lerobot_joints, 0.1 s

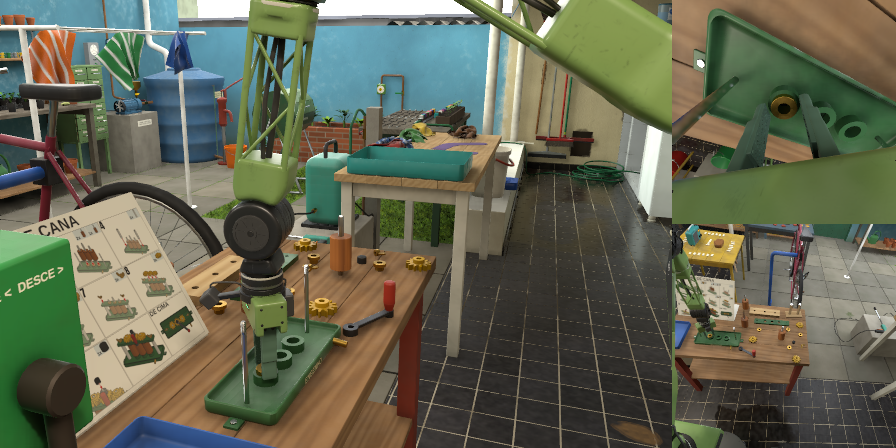R joints -17 54 117 0 9 -29, 729 207 32, 0 0 -100, 73 -68 0, 39. Torso joints 775. Base. Camera 252 892 524, 44 -85 -29, -89 -46 0
{"j1.pos": -17.3, "j2.pos": 54.1, "j3.pos": 117.4, "j4.pos": -0.3, "j5.pos": 8.6, "j6.pos": -29.4, "grip.pos": 38, "t1.pos": 774.9, "forward.pos": 0.0, "left.pos": 0.0, "turn_left.pos": 0.0}

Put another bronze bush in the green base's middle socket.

{"j1.pos": -17.1, "j2.pos": 52.7, "j3.pos": 117.5, "j4.pos": -0.3, "j5.pos": 9.8, "j6.pos": -30.0, "grip.pos": 38, "t1.pos": 775.1, "forward.pos": 0.0, "left.pos": 0.2, "turn_left.pos": 0.0}
